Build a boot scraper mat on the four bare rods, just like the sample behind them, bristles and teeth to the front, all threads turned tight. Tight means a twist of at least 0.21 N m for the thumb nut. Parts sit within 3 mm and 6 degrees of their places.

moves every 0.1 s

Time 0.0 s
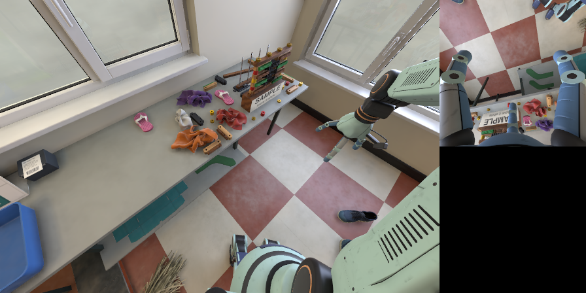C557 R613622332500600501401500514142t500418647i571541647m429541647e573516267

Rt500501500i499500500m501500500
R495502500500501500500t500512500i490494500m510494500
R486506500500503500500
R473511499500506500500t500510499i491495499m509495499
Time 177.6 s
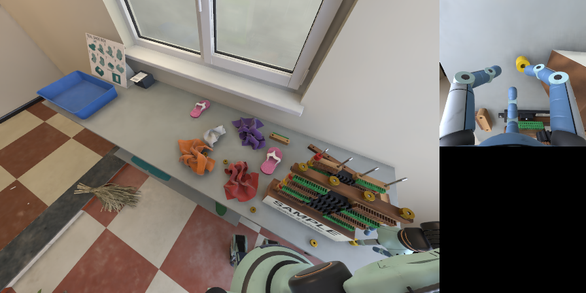C557 R651679252499600500441499581046t500469646i527516646m473515647e618536252

R491500500500476504500
R491500500500475504500
R493501500500478504500
R494501499500484503500
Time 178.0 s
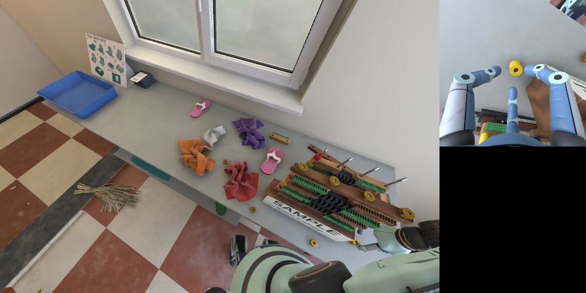C557 R647679252493600498416495555046t500469646i527516646m473515647e618536253

R496501499500491502500
R498500500
R499500500500499500500
hold
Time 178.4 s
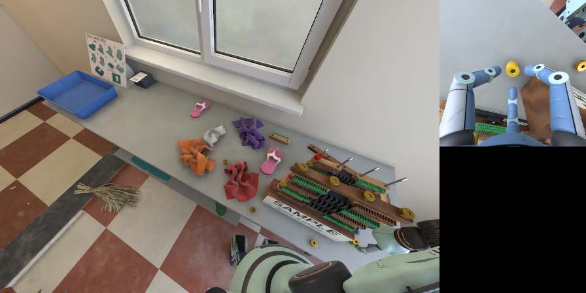C557 R646679252492600497412494547046t500469646i527516646m473515647e618536253

hold
R500506500
R499512500
R499515500
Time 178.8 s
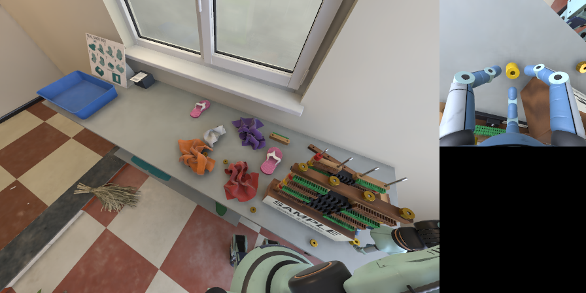C557 R645682252492600497412494548046t500469646i527516646m473515647e620538254

R499516500t500505500i495497500m505497500
R499512500t500511500i490494500m510494500
R499508500t500511500i490494500m510494500
Rt500508500m507496500
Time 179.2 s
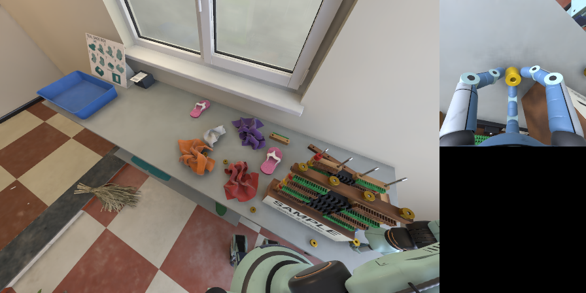C557 R645687252492600497412494548032t500476646i521512647m479512647e623542255

Rt500503499i495497498m505497498
Rt500505498i492496496m509495496
Rt500505497
Rm508496496
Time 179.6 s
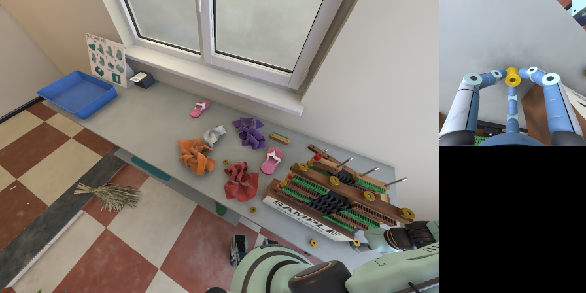C557 R645687252492600497412494548024t500480646i518510646m483509646e623542255

Rm507496496
hold
hold
R502491502
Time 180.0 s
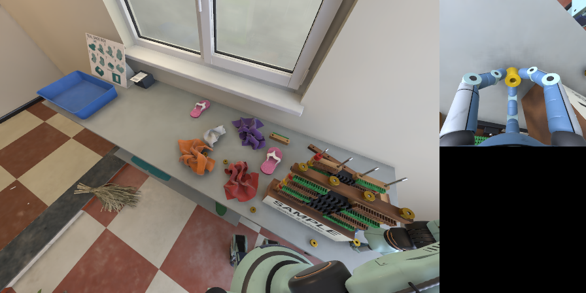C557 R645687252492600497412494548023t500480646i517510646m483509646e623542255

R504480505
R507467510500502500500
R512457516500504500500
R515453522500506500500
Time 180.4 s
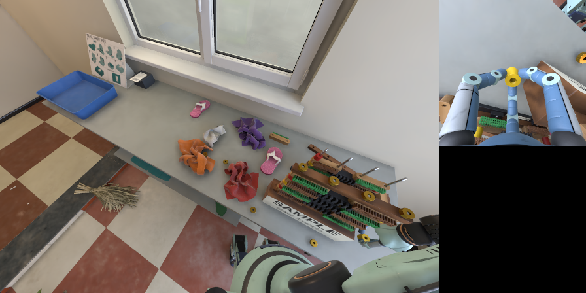C557 R647676255492600498413494549023t500480646i517510646m483509646e615533254

R517452527500508500500
R518453528500510500500
R518453528500512500500
R517454527501513500500
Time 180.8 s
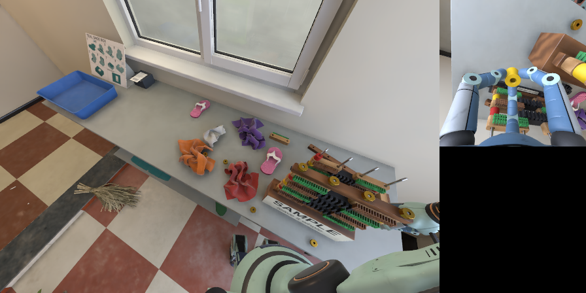C557 R655655267493600499421495561023t500480646i517510646m483509646e604525254

R518454528501513500500
R518454530500513500500
R518456532500513499500
R519458535501512500500
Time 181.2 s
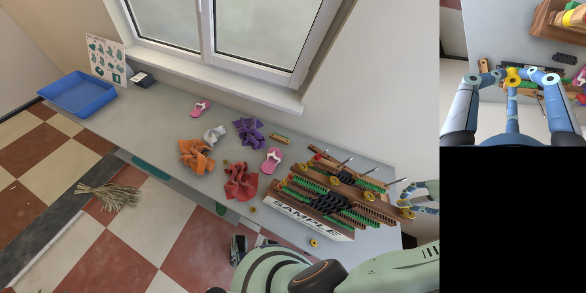C557 R663632282494600501436495577023t500480646i517510646m483509646e599522255

R519461537501510500500
R517467536500508500500
R514475532500506500500
R510484523501504500500
